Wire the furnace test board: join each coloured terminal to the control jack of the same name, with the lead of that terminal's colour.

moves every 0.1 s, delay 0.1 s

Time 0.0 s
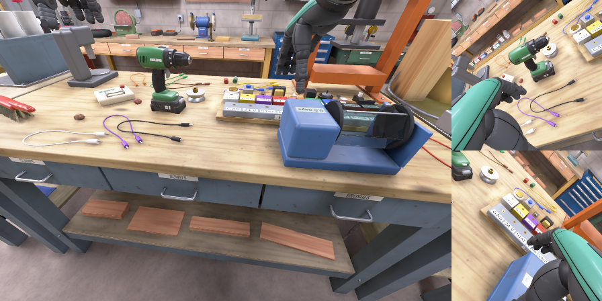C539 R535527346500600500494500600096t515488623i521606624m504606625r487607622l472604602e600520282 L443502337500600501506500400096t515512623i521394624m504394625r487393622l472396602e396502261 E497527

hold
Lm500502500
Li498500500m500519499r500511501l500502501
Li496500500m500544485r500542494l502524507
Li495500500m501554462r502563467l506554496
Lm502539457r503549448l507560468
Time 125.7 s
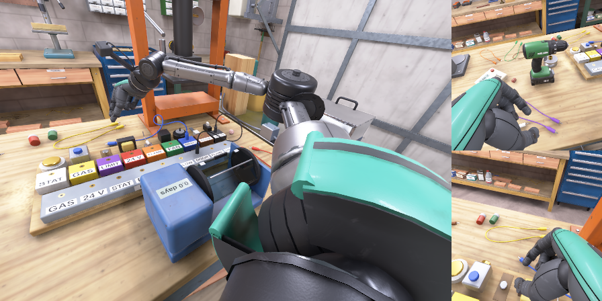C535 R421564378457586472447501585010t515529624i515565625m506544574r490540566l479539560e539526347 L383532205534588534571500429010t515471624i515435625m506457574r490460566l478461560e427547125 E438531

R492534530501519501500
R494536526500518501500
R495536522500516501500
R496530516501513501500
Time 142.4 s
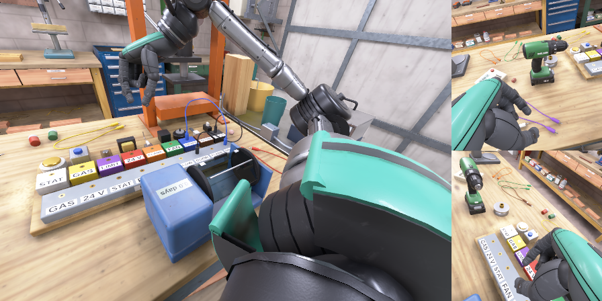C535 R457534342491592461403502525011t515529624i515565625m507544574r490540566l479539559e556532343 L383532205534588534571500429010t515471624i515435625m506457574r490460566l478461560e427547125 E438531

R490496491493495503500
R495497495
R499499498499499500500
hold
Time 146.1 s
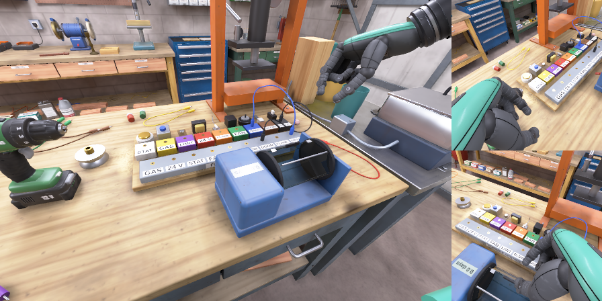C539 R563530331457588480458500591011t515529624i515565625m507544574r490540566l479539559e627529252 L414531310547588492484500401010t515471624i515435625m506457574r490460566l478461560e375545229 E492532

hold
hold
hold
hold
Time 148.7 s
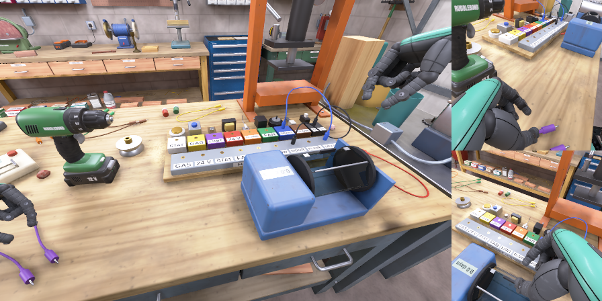C540 R570531327455588483464500593011t515529624i515565625m507544574r490540566l479539559e628529244 L400585293561572466450500413010t515471624i515435625m506457574r490460566l478461560e385574213 E496533

L521523488502499499500
L521524488502500499500
L515522492502500499500
L507517497
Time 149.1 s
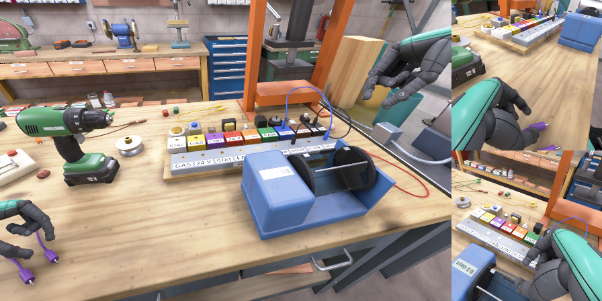C540 R570531327455588483464500593011t515529624i515565625m507544574r490540566l479539559e628529244 L409595288562572468451503413011t515471624i515435625m506457574r490460566l478461560e391581207 E496533

L502512499
L500508500
L500506500
Li500501500
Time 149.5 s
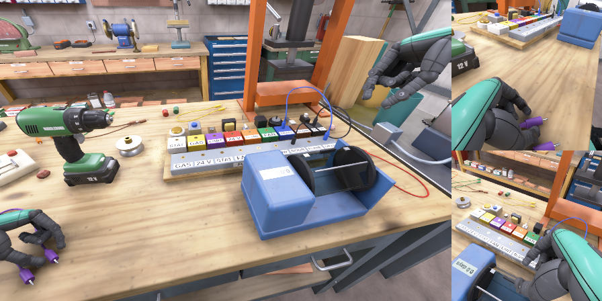C540 R570531327455588483464500593011t515529624i515565625m507544574r490540566l479539559e628529244 L410600288562572468451504413010t518471624i516435625m506457574r490460566l478461560e392582206 E496533

Lt497497500i500505499m500500499r500500499l501500499
Lt498494499i501508498m500500497r500500497l501500497
hold
Lt497496499i500504499m500500497r500500497l501500497
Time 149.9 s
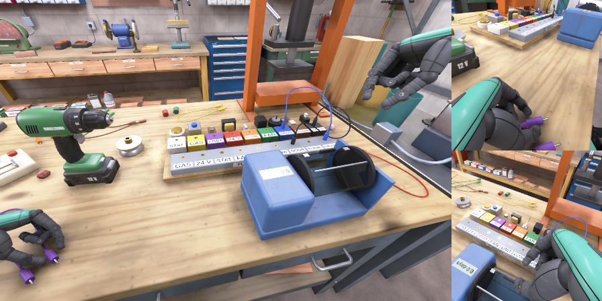C540 R570531327455588483464500593011t515529624i515565625m507544574r490540566l479539559e628529244 L410600288562572468451504413005t519468624i516440624m507457572r490460564l479461558e392582206 E496533

L500504500t496496499i499503499m500500497r500500497
Lt496492498i500506498m500500497r500500497l500500498
L500503500t497493498m500500497r500500497l500500498
L499498499t497493498i501507498m500500497l500499498
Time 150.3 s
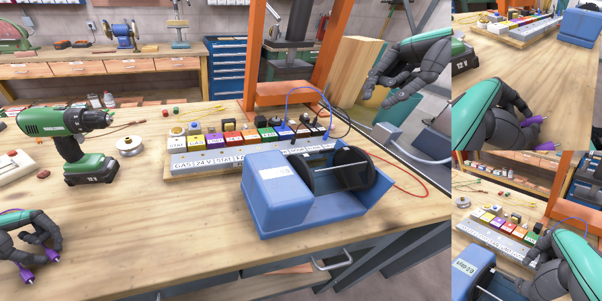C540 R570531327455588483464500593011t515529624i515565625m507544574r490540566l479539559e628529244 L410600288562572468451504413002t519466623i516441624m507457569r491460560l479461555e392582206 E496533

L499493499m500500497r500499498l500499498
L500487500t499496499i501505499m500500497l500499498
L501485500t500499500i500502500m500499498r499499499
L501485500t501500500i500501500r499498500l500499500
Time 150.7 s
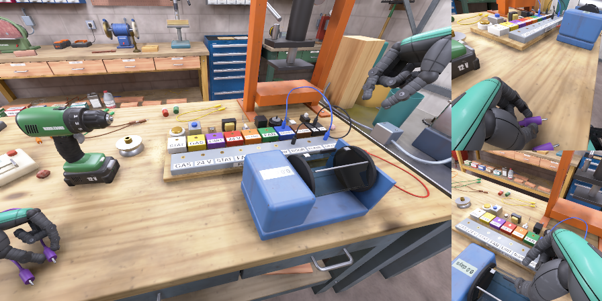C540 R570530327455588483464500593011t515529624i515565625m507544574r490540566l479539559e628529243 L410596288562572468451504413002t517466623i516442624m507457565r491460558l479460552e392582206 E496533

L500487500t500498500i500502500m500499501
L499492500r500499501l500500501
Lm500500502
Lt500497499i500503499
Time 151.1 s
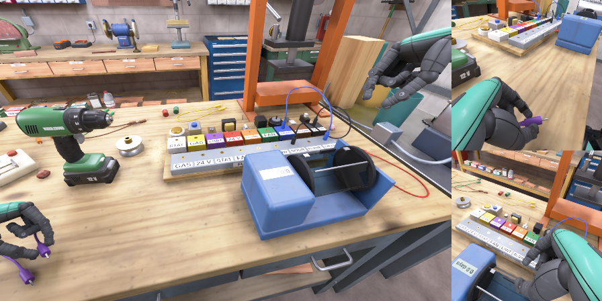C540 R570530327455588483464500593011t515529624i515565625m507544574r490540566l479539559e628529244 L410592288562572468451504413003t517466624i516441625m507455565r490458558l478459553e391581207 E496533

Lt501497499i500504499l501500501
hold
hold
L501498500
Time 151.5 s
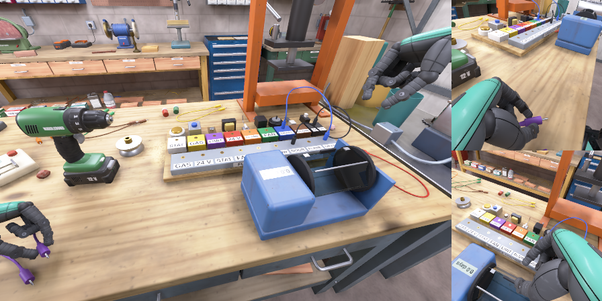C540 R570531327455588483464500593011t515529624i515565625m507544574r490540566l479539559e628529244 L410592288562572468451504413002t517466624i516442625m507456566r490458559l479459554e391581207 E496533

L507490503501501502500
L514480506503502505500
L522470510505504508500
L529463513506505510500
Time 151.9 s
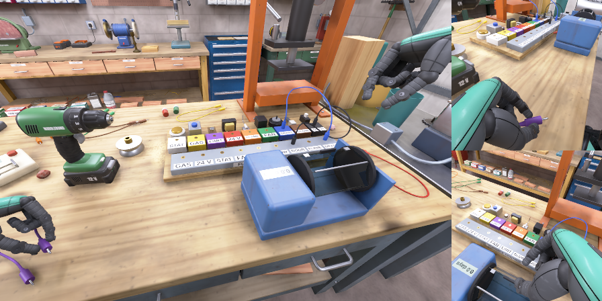C540 R570530327455588483464500593011t515529624i515565625m507544574r490540566l479539559e628529244 L414586290558576469449504414002t518466624i516442625m507456566r490458559l479459554e389579210 E496533

L534462516507505510500e480477521
L538465518507505510500t501495499i501504499e479471524
L541470520508505510500t501494499i501505499m500500499l500500499e480465528
L543475521508505509500t501493498i501506498m500500498r500500498
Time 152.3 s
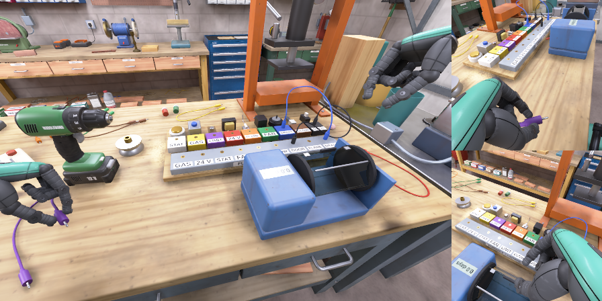C540 R570530327455588483464500593011t515529624i515565625m507544574r490540566l479539559e628529244 L426572296544585472442503419002t518466624i516442625m507456566r490458559l479459554e382570217 E496533

L538484518507504507500i501508497r500499498l500499498
L530491515506502505500t500492498i501509497m500499498r500499498e490465517
L525495513505502504500e498486521
L527495515506502505500t500491497i501509497r500500499e508513535
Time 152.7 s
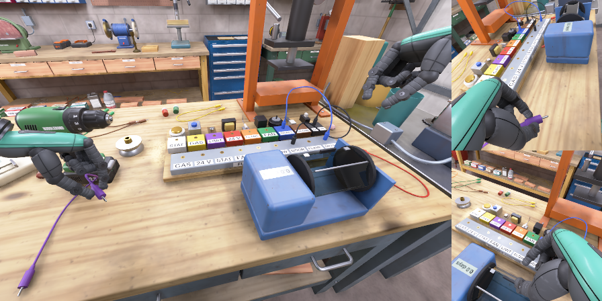C540 R570530327455588483464500593011t515529624i515565625m507544574r490540566l479539559e628529244 L443564305530593479436504423001t518465624i516443625m507455564r490457557l478458552e375551230 E496533

L537493521508503506500t500490497m500500499l500500499e519527552
L545492525509504508500t500494498i501506498
L549492526509505509500t500495499i501505499
L549492525510505509500t500494498i501506498m500500501l500500501
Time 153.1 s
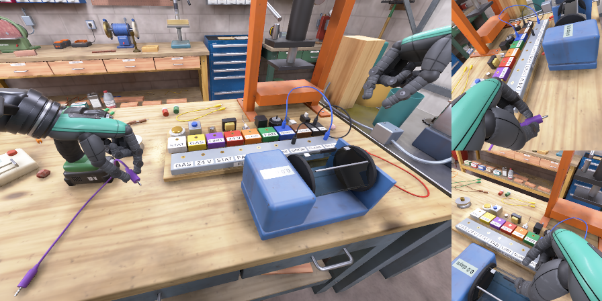C540 R570530327455588483464500593011t515529624i515565625m507544574r490540566l479539559e628529243 L460562315519597488431504428002t519465624i516442625m507455563r490457556l478458551e386560255 E496533

L549492524510505508500t500493498i501508497
L548492524510505507500t500491498i501509497m499500500
L548493525511505507500t500490497i501510497l501500500
L548494525511504507500m500500499
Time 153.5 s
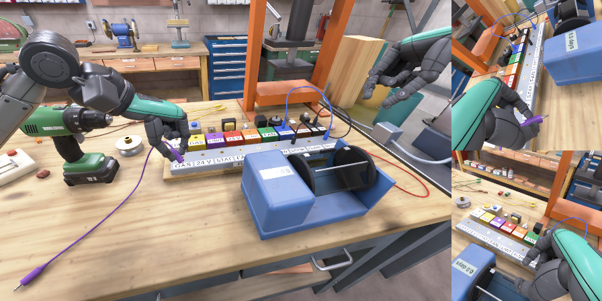C540 R570530327455588483464500593011t515529624i515565625m507544574r490540566l479539559e628529244 L478559324507600499425504434001t519465624i516443625m507455564r490457556l478458552e398559271 E496533

L548494525510504507500i502511496
L548493525511505507500
L548493525511505506500
L545494527512505506500
